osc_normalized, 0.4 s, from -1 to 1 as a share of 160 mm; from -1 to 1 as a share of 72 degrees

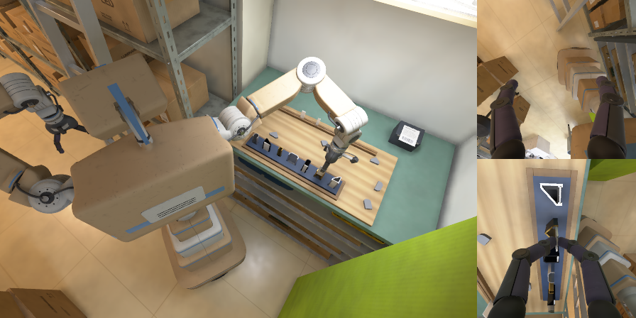R -172 -612 135, -1 3 -100, -46 89 4, 0, tips 0 -6 145, 0 7 146. L 318 258 255, 0 0 -100, 0 -100 0, 126, tips 0 75 146, 0 -74 147. Base. Camera -431 -65 979, 47 -24 -85, -45 -89 0

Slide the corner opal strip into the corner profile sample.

[-0.004, -0.003, -0.127, -0.005, -0.003, 0.007, 0.97, 0.000, -0.106, 0.045, 0.000, 0.150, 0.070, 0.000, -0.002, 0.001, 0.000, 0.000, 0.000, -1.00, 0.000, 0.000, 0.000, 0.000, 0.000, 0.000, 0.000, 0.000, 0.000]
